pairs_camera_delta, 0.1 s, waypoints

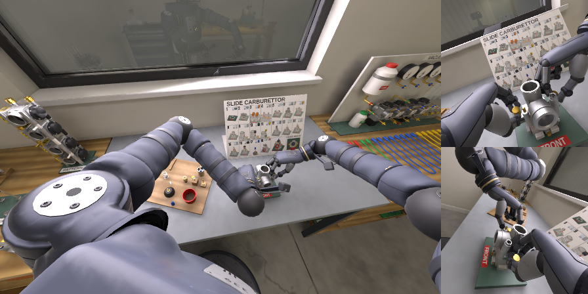R 229 120 628, -29 79 55, -94 -33 -2, 0, tips 20 41 121, 23 51 122, 0 60 123, -10 41 61, -21 40 55. L 131 132 615, 29 40 87, 21 86 -46, 10, tips 14 -36 122, 24 -63 125, 6 -60 124, -10 -41 62, -21 -40 56. Base. Head 32 48. Camera 632, 0 -67 -74

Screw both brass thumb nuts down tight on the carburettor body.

R: position x=+0 y=-3 z=+1 rotation rx=+0.5 ry=+9.0 rz=+10.0 thumb thumb_x=-3 thumb_y=+26 thumb_z=-13 index index_x=-2 index_y=-9 index_z=-3 middle middle_x=+5 middle_y=-16 middle_z=-6 ring ring_x=+0 ring_y=+1 ring_z=-3 little little_x=+0 little_y=+1 little_z=-2 | L: position x=+0 y=-3 z=+3 rotation rx=+0.5 ry=+9.0 rz=+10.0 grip=-10 thumb thumb_x=+6 thumb_y=-34 thumb_z=-18 index index_x=-4 index_y=+23 index_z=-9 middle middle_x=-1 middle_y=+17 middle_z=-9 ring ring_x=+0 ring_y=+0 ring_z=-3 little little_x=+0 little_y=-1 little_z=-2 | base forward=+0 left=+0 turn_left=+0.0 | head pan=-0.7 tilt=+0.0
